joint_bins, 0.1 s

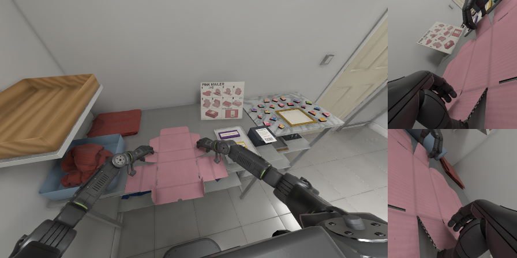R joints 27 34 -43 77 68 -26 -41, 588 -166 870, 34 11 -94, 63 71 31, 38, tips 12 13 104, 18 64 105, 3 64 105, -10 64 102, -23 66 92. L joints 31 30 -42 69 78 -32 -57, 604 151 871, 32 -14 -94, -56 77 -31, 39, tips 12 -12 105, 18 -64 105, 3 -64 105, -10 -64 102, -23 -66 92. Torso joints 848. Base. Camera 135 -17 1520, 69 -15 -71, -21 -98 0

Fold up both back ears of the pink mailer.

128 127 129 132 120 125 136 116 128 129 128 128 128 128 128 128 128 128 128 128 128 128 128 129 128 127 132 121 127 137 116 128 128 128 128 128 128 128 128 128 128 128 128 128 128 128 128 128 128 128
